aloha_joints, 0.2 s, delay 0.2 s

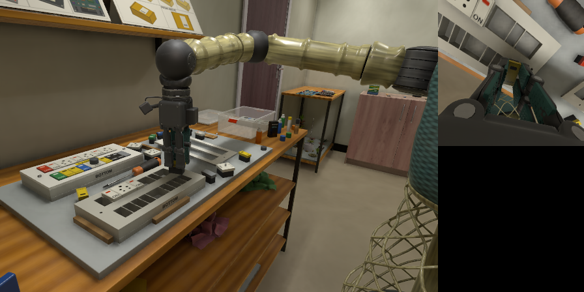R joints 98 46 79 99 95 85 80, 776 -215 885, -1 0 -100, -47 -88 1, 19. Torso joints 567. Base. Camera 841 389 1138, -26 -91 -34, -97 25 5
[1.713, 0.797, 1.379, 1.720, 1.663, 1.476, 1.400, 0.17, 0.567, 0.000, 0.000, 0.000]

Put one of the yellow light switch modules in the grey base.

[1.697, 0.712, 1.391, 1.646, 1.666, 1.473, 1.689, 0.09, 0.567, 0.000, 0.000, 0.000]
